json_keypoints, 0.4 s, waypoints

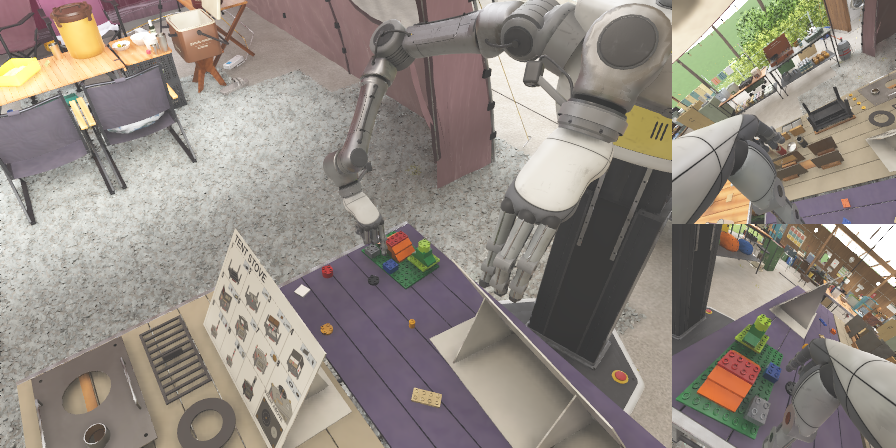R 333 -475 76, 0 1 -100, 25 97 1, 66, tips 10 -4 134, 16 108 135, 7 47 80, -11 43 71. L 659 45 623, 0 0 -100, -100 0 0, 104, tips 9 10 133, 25 -112 135, 7 -113 135, -11 -113 131. Base. Camera 1090 191 1057, -51 -54 -67, -68 73 -7
{"right": {"points": [333.2, -476.4, 196.3, 322.6, -516.5, 75.8, 343.6, -433.4, 76.8], "thumb": [9.6, -4.2, 134.1], "index": [16.5, 108.5, 135.4], "middle": [6.6, 47.0, 80.1], "ring": [-10.6, 43.5, 71.2]}, "left": {"points": [658.9, 44.4, 743.4, 596.8, 44.6, 623.5, 720.5, 44.7, 623.3], "thumb": [8.8, 9.9, 133.1], "index": [24.9, -112.4, 134.9], "middle": [6.5, -112.6, 135.3], "ring": [-11.3, -113.2, 131.3]}, "base": [0.0, 0.0, 0.000]}

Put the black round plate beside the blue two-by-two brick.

{"right": {"points": [384.2, -443.5, 190.2, 371.7, -468.2, 69.4, 399.1, -412.4, 71.2], "thumb": [12.8, 12.8, 128.9], "index": [16.5, 92.0, 132.6], "middle": [6.6, 47.0, 80.2], "ring": [-10.6, 43.5, 70.9]}, "left": {"points": [659.5, 44.5, 743.1, 597.3, 44.6, 623.3, 721.0, 44.7, 622.9]}, "base": [-0.1, 0.1, 0.000]}
